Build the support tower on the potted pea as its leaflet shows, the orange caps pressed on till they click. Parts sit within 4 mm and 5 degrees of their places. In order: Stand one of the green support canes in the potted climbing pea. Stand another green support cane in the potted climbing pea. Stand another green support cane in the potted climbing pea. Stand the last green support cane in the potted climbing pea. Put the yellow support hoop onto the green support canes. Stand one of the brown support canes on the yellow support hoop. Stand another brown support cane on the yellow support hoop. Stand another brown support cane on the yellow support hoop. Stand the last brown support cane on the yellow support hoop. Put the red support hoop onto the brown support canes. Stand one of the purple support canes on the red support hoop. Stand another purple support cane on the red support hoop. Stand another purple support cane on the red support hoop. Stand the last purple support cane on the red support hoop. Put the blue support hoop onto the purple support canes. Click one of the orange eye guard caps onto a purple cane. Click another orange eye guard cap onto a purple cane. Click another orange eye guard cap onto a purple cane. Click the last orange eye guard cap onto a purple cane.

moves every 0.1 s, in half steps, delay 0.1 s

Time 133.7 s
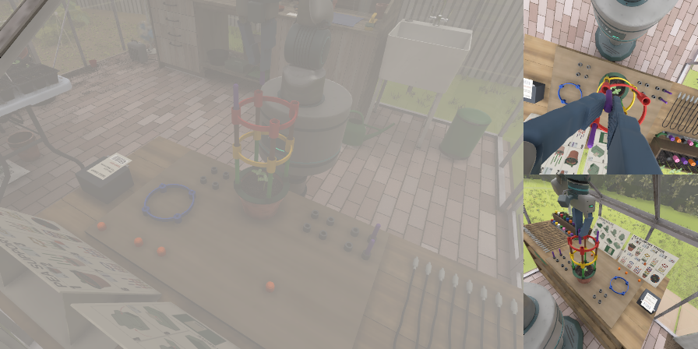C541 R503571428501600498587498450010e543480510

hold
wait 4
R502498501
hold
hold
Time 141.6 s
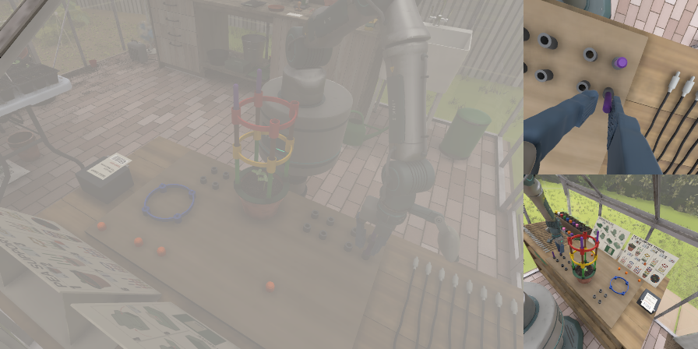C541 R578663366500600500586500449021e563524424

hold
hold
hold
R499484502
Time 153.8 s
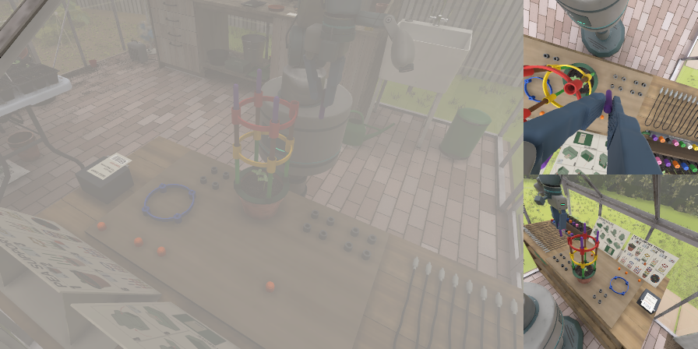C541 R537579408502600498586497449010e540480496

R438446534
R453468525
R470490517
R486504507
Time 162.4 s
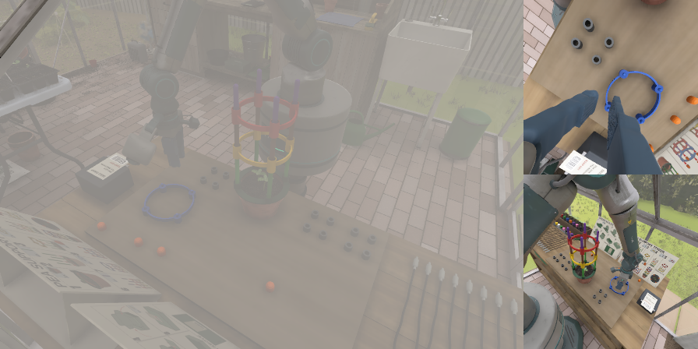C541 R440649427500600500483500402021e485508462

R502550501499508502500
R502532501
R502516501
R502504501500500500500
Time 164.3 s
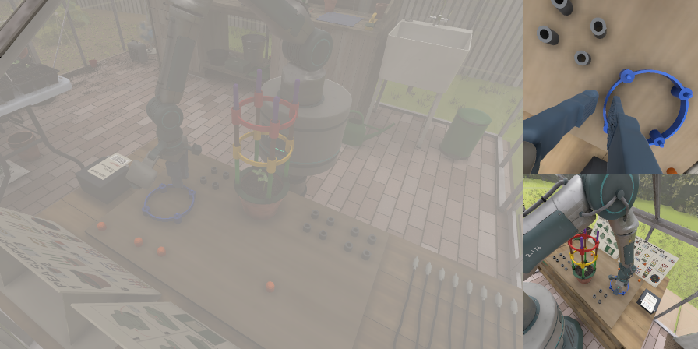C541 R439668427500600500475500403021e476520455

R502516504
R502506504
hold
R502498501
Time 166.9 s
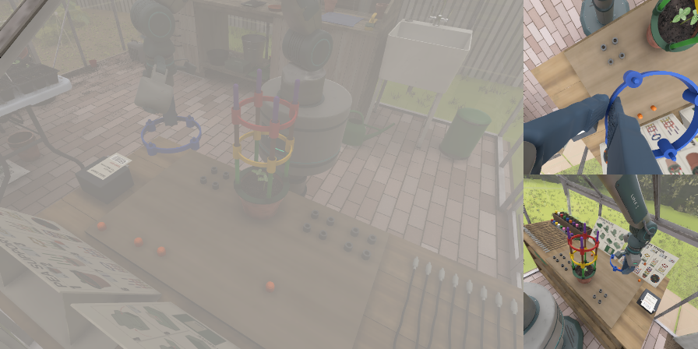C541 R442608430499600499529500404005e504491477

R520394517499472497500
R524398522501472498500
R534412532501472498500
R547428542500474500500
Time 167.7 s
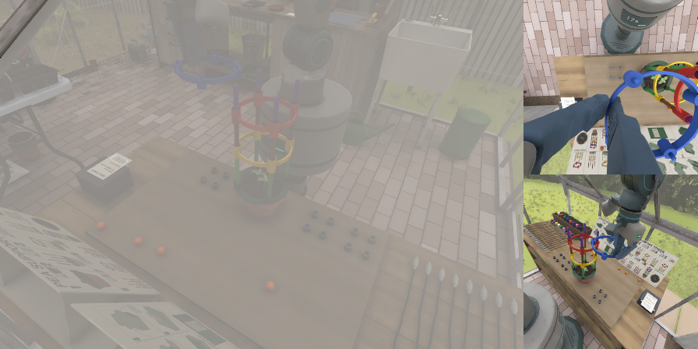C541 R460574445499600498567499426005e531480498

R575460487501474498500
R574462452501472498500
R568468427501472498500
R566476416499474497500
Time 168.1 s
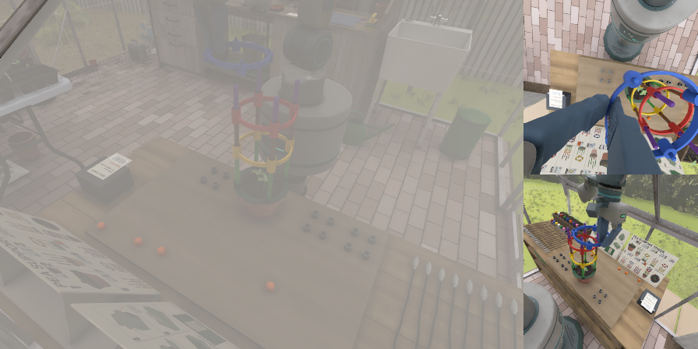C541 R476566440499600500581501441005e541480506

R563484414499484497500
R555492422
R540506442
R524518466
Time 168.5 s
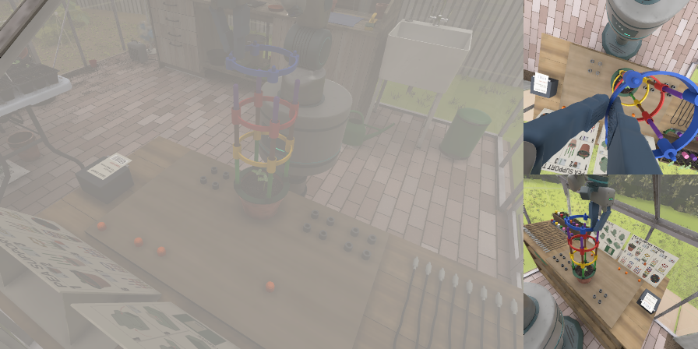C541 R489563423500600500586501450005e539480502

R513520484
R505516496
R502508501
hold
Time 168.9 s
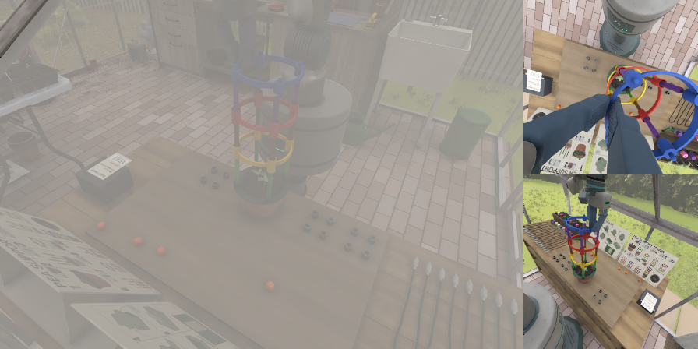C541 R491567420500600500586500450005e537480499

hold
hold
hold
R501498503
R500498504
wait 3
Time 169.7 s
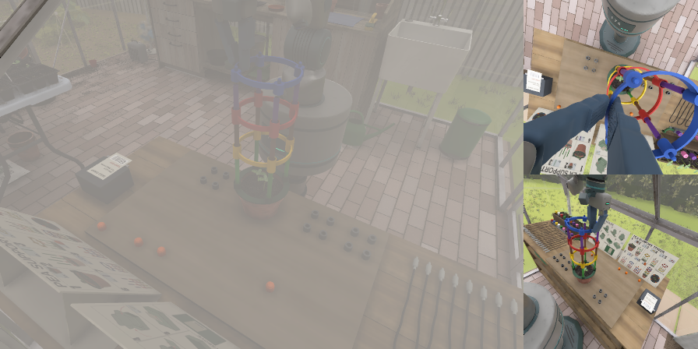C541 R491568420500600499586500449005e537480499

R501502506498502499500
R501506510498502496500
R499508509497502498500
R500508504
R501510503
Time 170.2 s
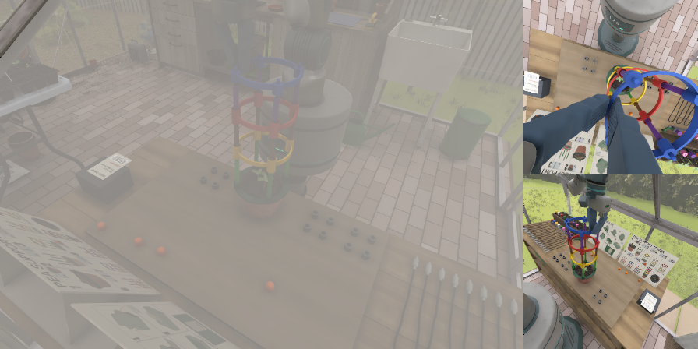C541 R491569421502600498586498448005e537480500

R501514503
R501516503
R502514501
R503512502
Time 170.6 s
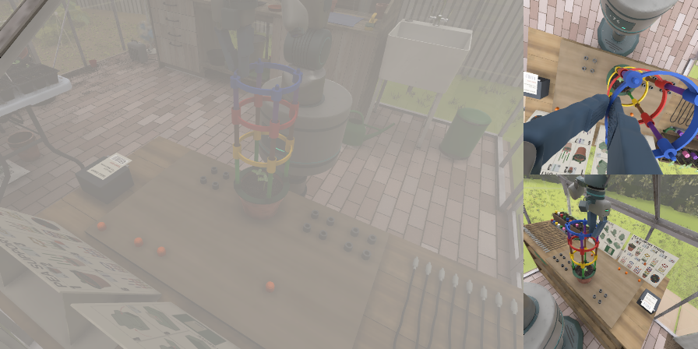C541 R491573421502600498585498448005e537480499

R502512504
R501506503
hold
hold
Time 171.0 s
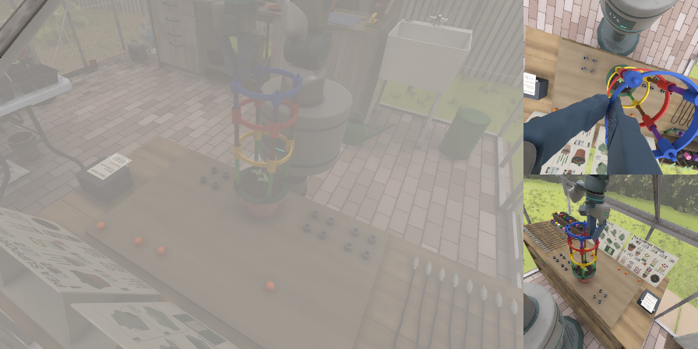C541 R491575421502600498586497448005e537480499

hold
R501500503500500500514
hold
hold
hold
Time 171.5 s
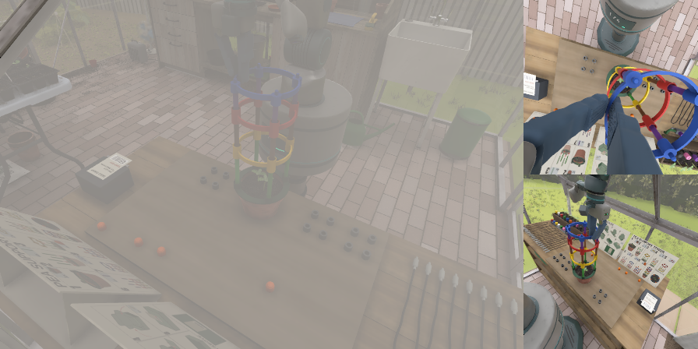C541 R491575421502600498585497448013e537480499

hold
hold
R504486500
R506464499
R497452501498498499500
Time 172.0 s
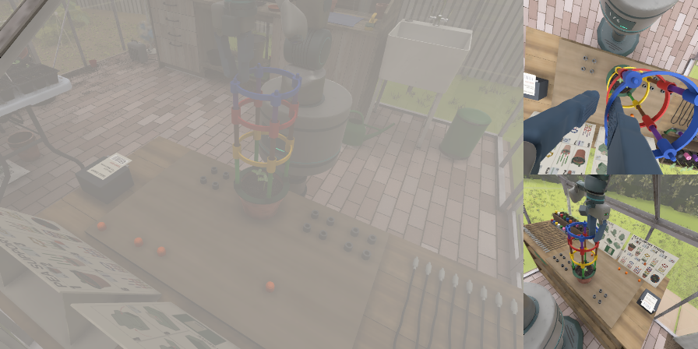C541 R491574421502600498585497448020e537480499

R483454504498494499500
R461476508497490501500
R436508511496486500500
R419534514494484498503
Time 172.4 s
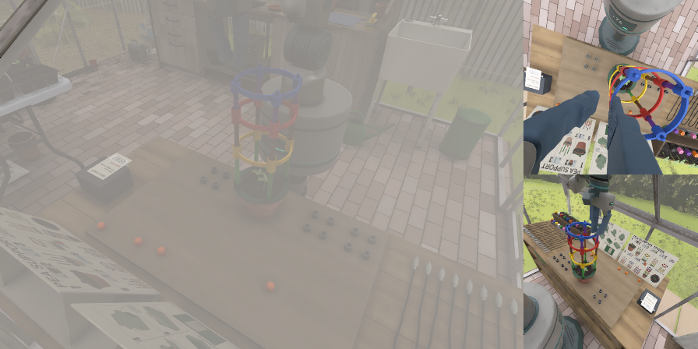C541 R487566421502600497588497452020e537480500

R414548516494482501500
R416554512494482501500
R417558506494482501500
R416562498493482503500
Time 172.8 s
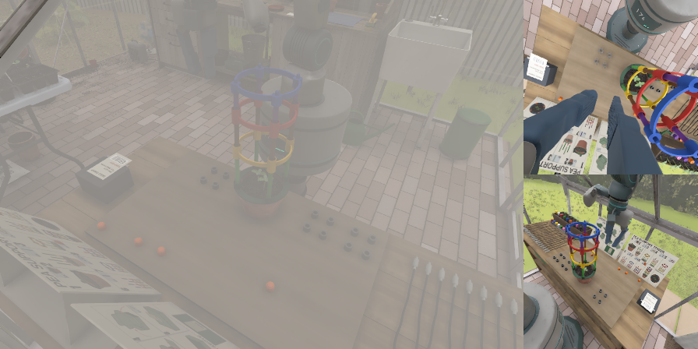C541 R468576424504600493593494464023e528481493

R417562492493482503500
R420562484493482503503
R424562474493482503500
R426562464492482505504
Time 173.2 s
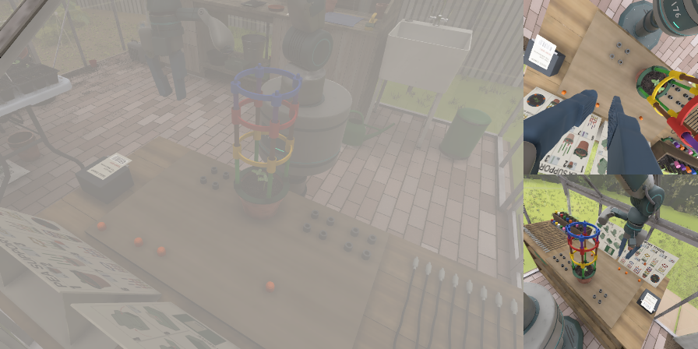C541 R450590421505599489597493478023e513486483

R431562455492482505500
R440564449493482503500
R447568442492482505500
R458572437491482503503
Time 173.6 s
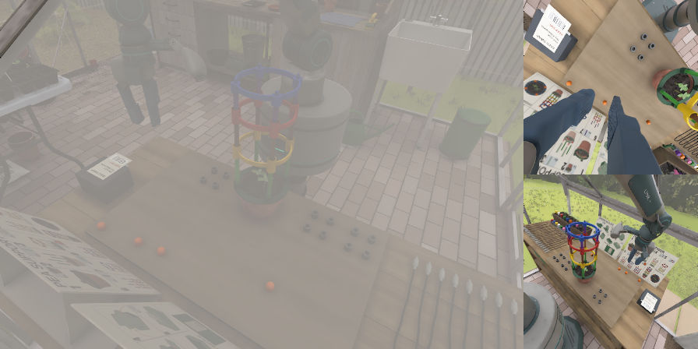C541 R434604412506599485599493492027e497495472

R470572433491482503500
R480572428492482505500
R492574424492482505500
R499576423492482505500
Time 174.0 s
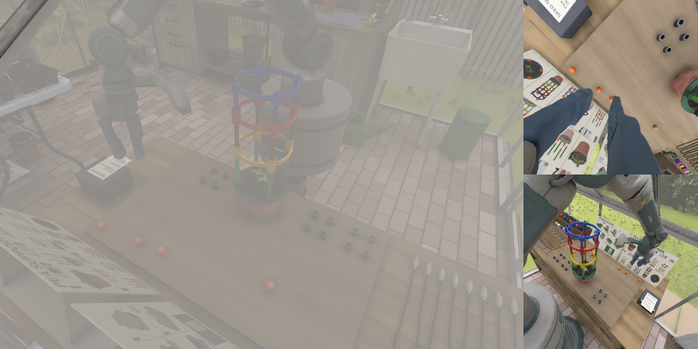C541 R426620398507598480600495507030e486508461

R502578427492482505500
R505582434492482505503
R505586441492484505500
R505588451493490503500
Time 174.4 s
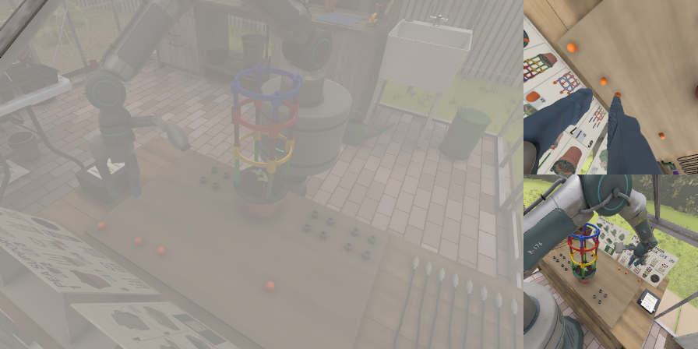C541 R425638382507597477598498521030e479521450

R506590466496496502500
R506578480
R505558489
R504538498
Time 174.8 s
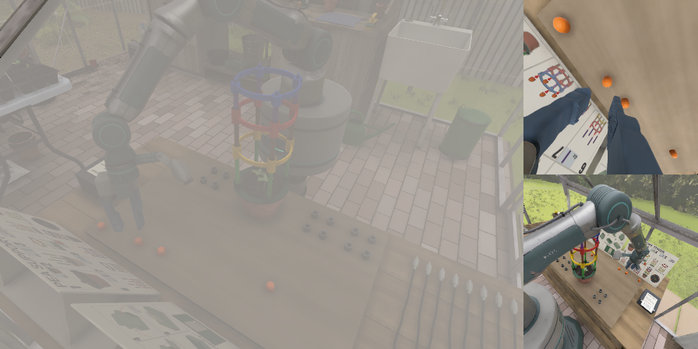C541 R426657374507597475597499525033e475535442

R503522499
R502510501
hold
hold
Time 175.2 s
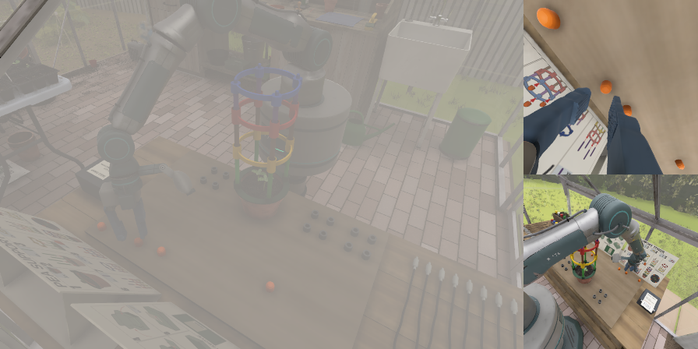C541 R426663374507596475597500525033e474539441

hold
R503514499
R504528498
R504532498
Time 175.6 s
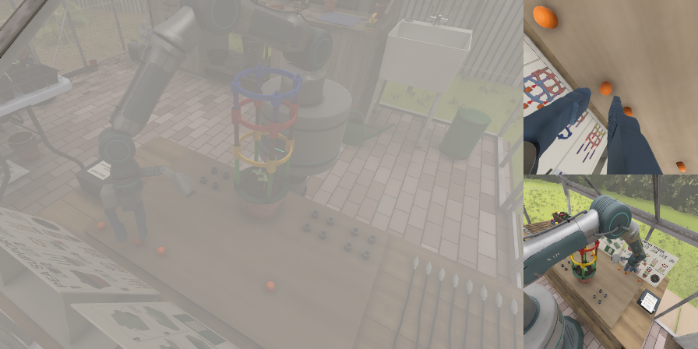C541 R426666374507596475597500525033e474540440

R502526501
R501520503
R497512501
R498504499
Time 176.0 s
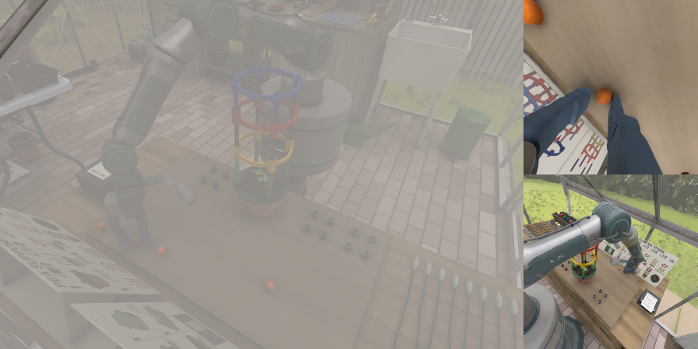C541 R426672373507596475597500525033e472545439

hold
R502498501
R501498503500500500467
hold
R502498501
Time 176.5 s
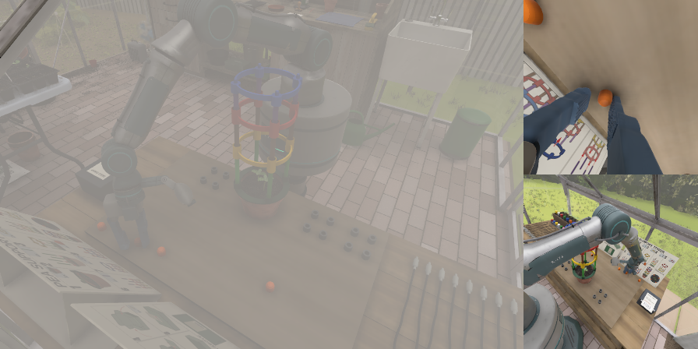C541 R425672373507596475597500525028e472546439

hold
hold
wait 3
R502476504
R503450509
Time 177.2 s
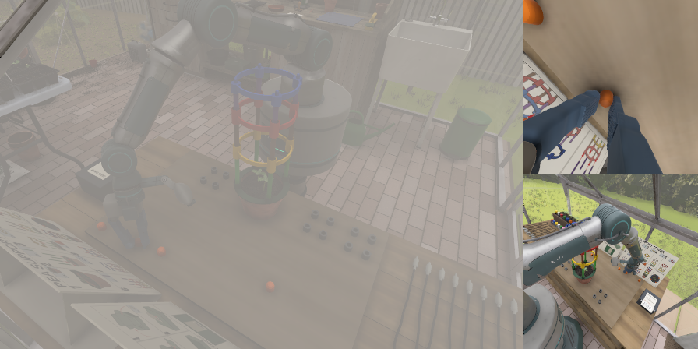C541 R425672373507596475597500525019e472546439

R504424527
R508414546
R510412559
R510414566
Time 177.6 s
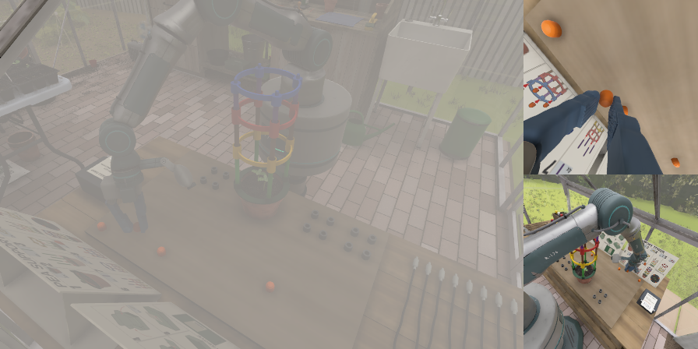C541 R426658378506596474597500525019e475533444

R512416570
R514418571501498498500
R518418571
R522418569501500498500
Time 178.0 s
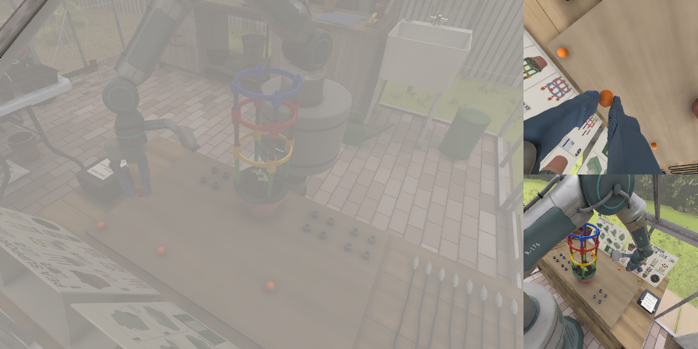C541 R428640393507596474597500526019e480516456

R529418566
R534418562
R537416560
R541416558502500497500
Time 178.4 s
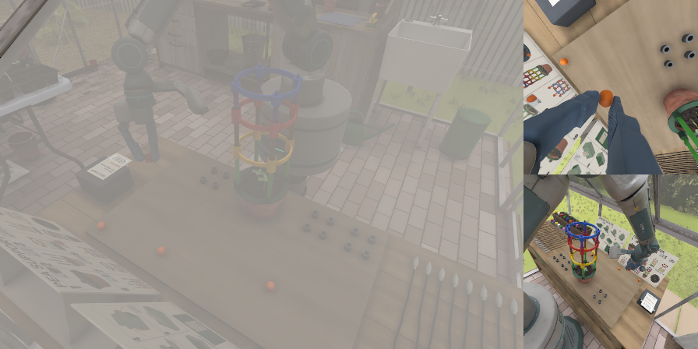C541 R434623408507596474597500525019e490501468

R548416555
R550416551
R554416545
R558416540
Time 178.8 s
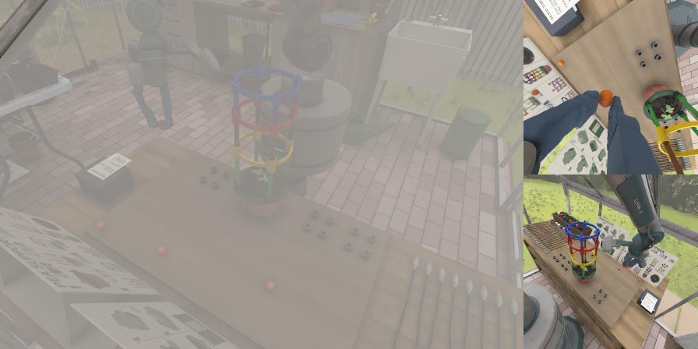C541 R443605420508596474597499525019e504490480

R564416530
R567418517
R573420502502498497500
R575422487
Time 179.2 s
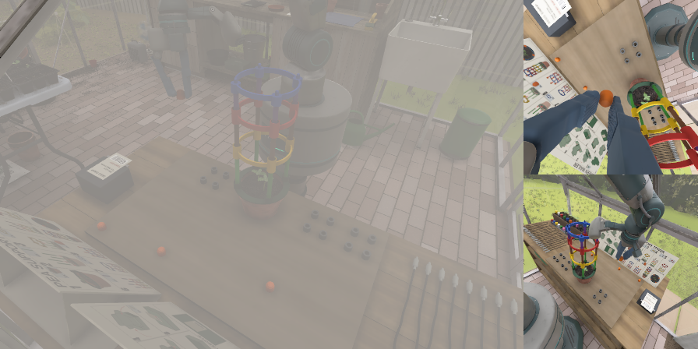C541 R456587427507596474597499525019e521482491

R576428471
R576434456
R575442446
R574446441
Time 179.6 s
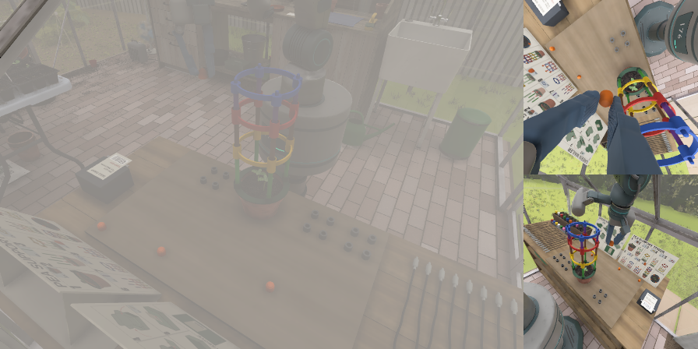C541 R472572421508597475597498525019e533480498

R569452442
R563460448
R547474461
R530488476
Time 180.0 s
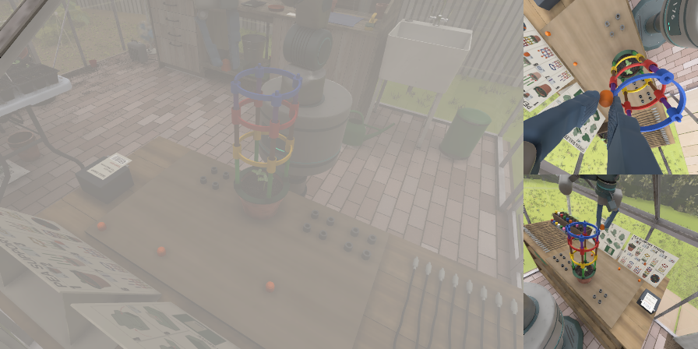C541 R487562409509597476597498526019e536480499

R514502490
R506510499
R502508501
hold
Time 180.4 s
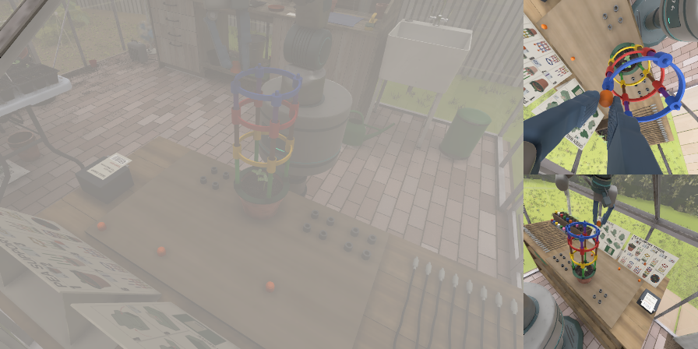C541 R491563406509596475597497526019e536480499

hold
hold
R502510504
R501520506
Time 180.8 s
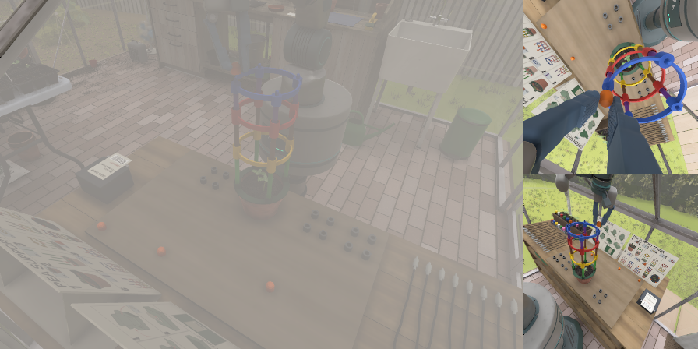C541 R491563405509596475597497526019e536480499

R500520504
R501514503
R501508503
hold
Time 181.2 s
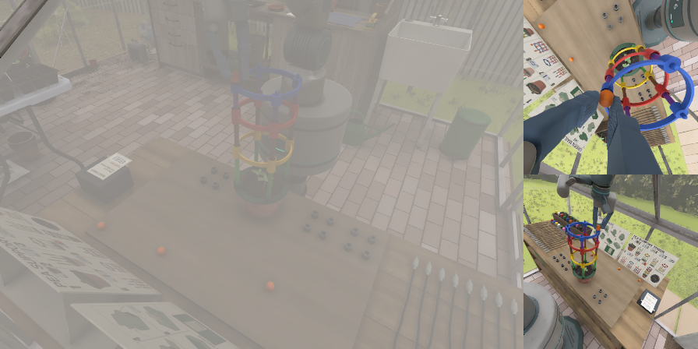C541 R491568406509596475597497526019e536480498

hold
hold
R503508502
R503518502
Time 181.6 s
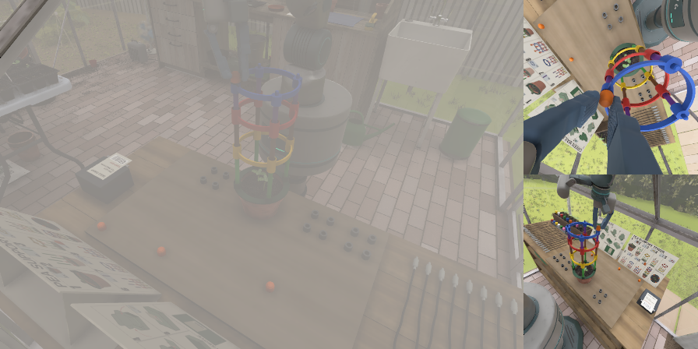C541 R491568406509596475597497526019e536480498

R501520503
R501524503
R502524501
R504520500
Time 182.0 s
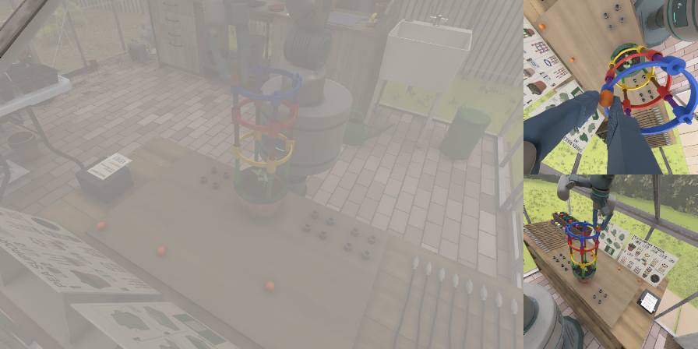C541 R491569406508596474597499526019e535480498

R504506500
R504490500
R502486501
hold
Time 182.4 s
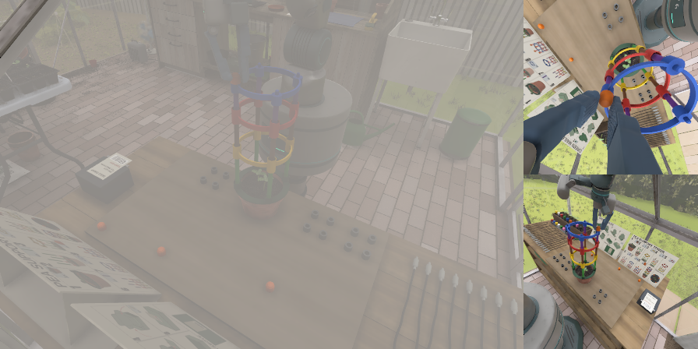C541 R491568406509596475597497526019e536480498

hold
R502496504
hold
hold
R502502501
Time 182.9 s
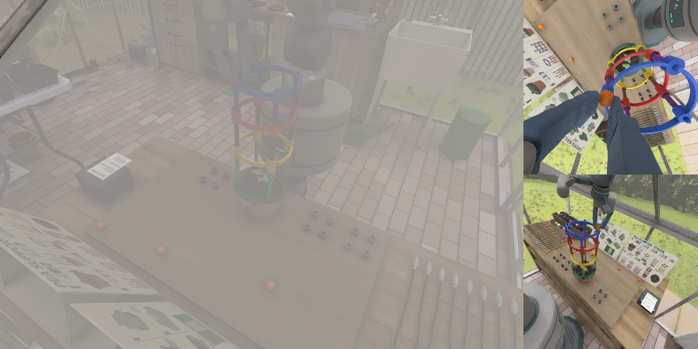C541 R491567406509596475597497526019e536480498

R502506501
R501506503
R501502503500500500514
hold
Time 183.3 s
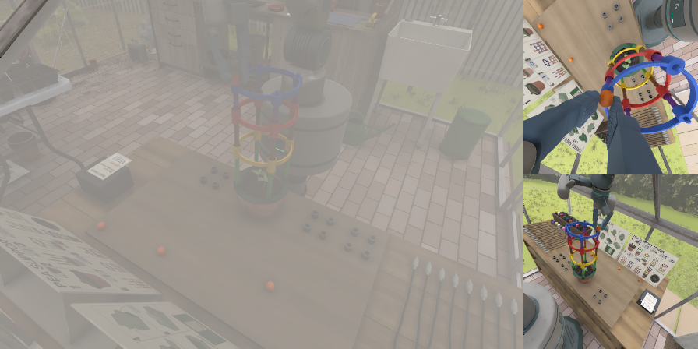C541 R491569406509596475597497526019e536480498

hold
hold
R503494502
R505476503
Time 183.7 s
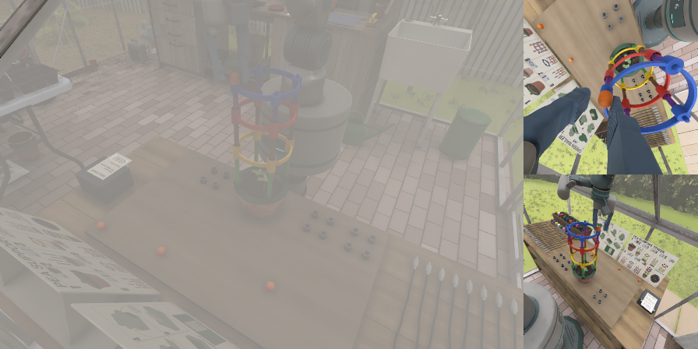C541 R491569406509596475597497526033e535480497

R506458506
R500460519
R490474534
R478496560
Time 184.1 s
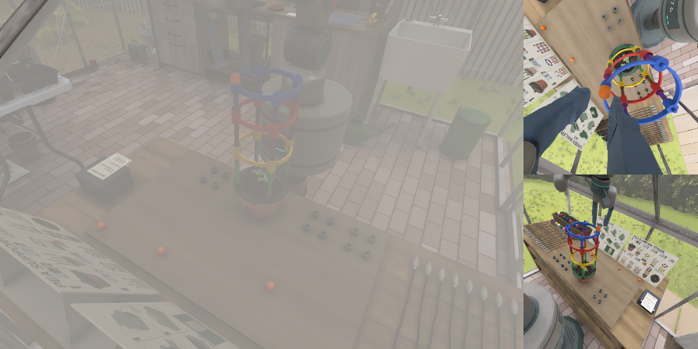C541 R491562408509596475597497526033e537480500

R467518581
R452536581
R440550564
R425560535502502501500
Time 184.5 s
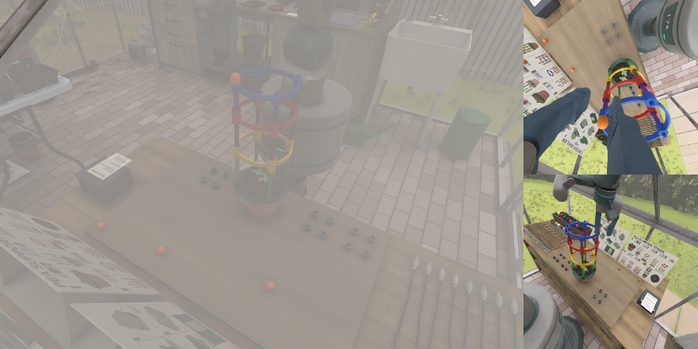C541 R482567424510596474597497526033e540480505

R416564512
R411566497506504502500
R412566488508506503500
R413564480508508503500
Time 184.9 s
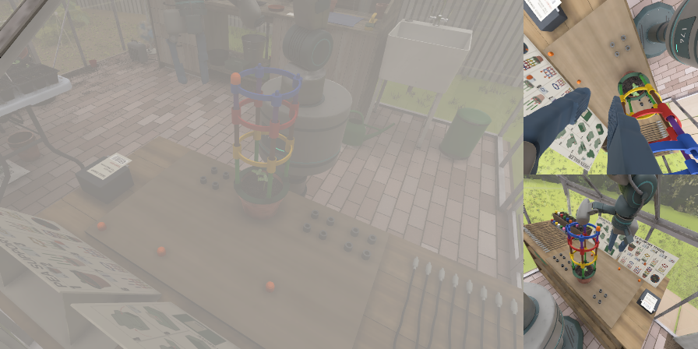C541 R464581425509597477597496524033e528481496

R415562473508508503500
R415562469507506504500
R415562466507506504500
R416562465507508504500
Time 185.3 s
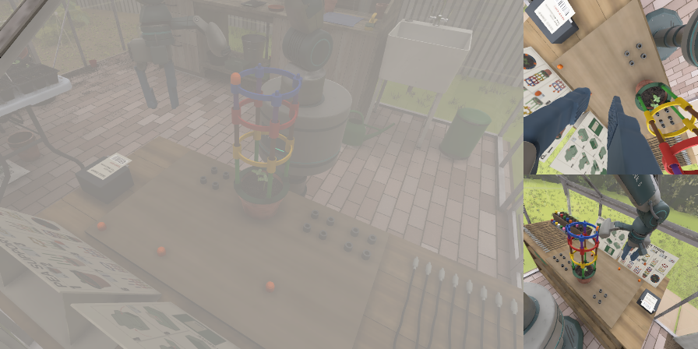C541 R445595419508598482598496519033e510487483

R417562463507506504500
R420562458505506503500
R421564456505506503500
R423564453507508504500
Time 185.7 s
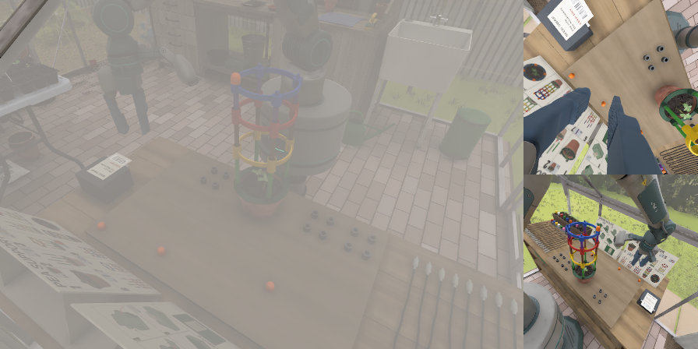C541 R426609411506599486599496514033e493499470

R426562449507508504500
R430564446507506504500
R432566444506506506500
R439572444504506505500
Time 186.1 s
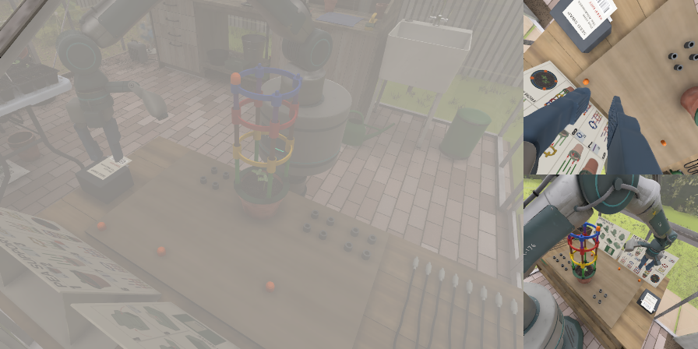C541 R410623400504600492600497509033e478516459

R447580449505506503500
R456590457505506503500
R467598467506506506500
R479600477506506506500
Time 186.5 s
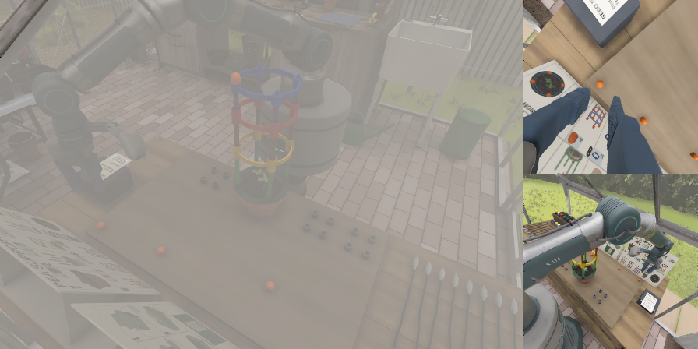C541 R398641390502600496600498504033e468539448

R488598485504506505500
R494580491502504504500
R499558494501502503500
R503534499
